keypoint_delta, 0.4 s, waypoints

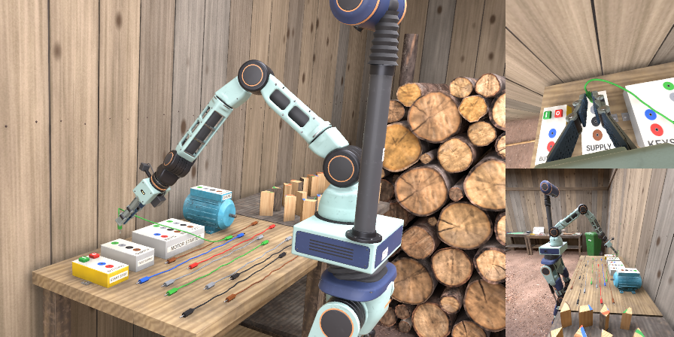R -385 502 1603, -63 73 26, 41 3 91, 13. Base. Camera 646, 1 19 98, 100 -6 0

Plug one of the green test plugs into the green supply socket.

R487528510498496506493496495 B500500500
